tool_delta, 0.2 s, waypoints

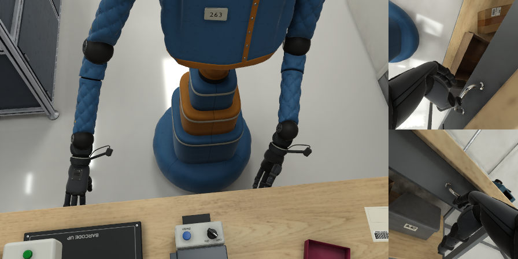R -323 1197 319, -4 91 -40, -9 -41 -91, 96, tips 17 -13 122, 29 106 123, 6 107 124, -18 107 121. L 298 1156 358, -43 14 -89, -6 -99 -13, 34, tips 17 -21 124, 26 -72 125, 6 -72 125, -15 -72 121. Camera 1208, 4 89 45, 100 -5 0

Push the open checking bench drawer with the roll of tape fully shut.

R499489494501500500500t500500500i500500500m500503499r500500500 L506500510500500500499t500500500i500501500m500500500r500500500
